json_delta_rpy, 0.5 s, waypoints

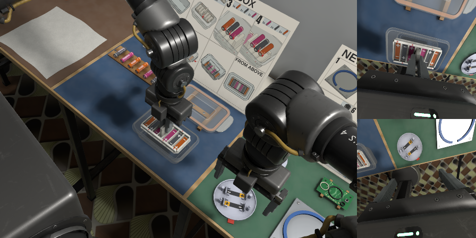R 428 -234 181, 0 0 -100, 15 -99 0, 110. L 458 34 81, -1 0 -100, 15 -99 0, 7. Camera 90 -334 825, 44 39 -81, 74 -66 9

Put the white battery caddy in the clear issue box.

{"right": {"position": {"x": -0.7, "y": -0.6, "z": 0.0}}, "left": {"position": {"x": 2.1, "y": -0.1, "z": -42.6}, "rotation": {"roll": 0.0, "pitch": -0.1, "yaw": 0.0}, "grip": 0.00}}
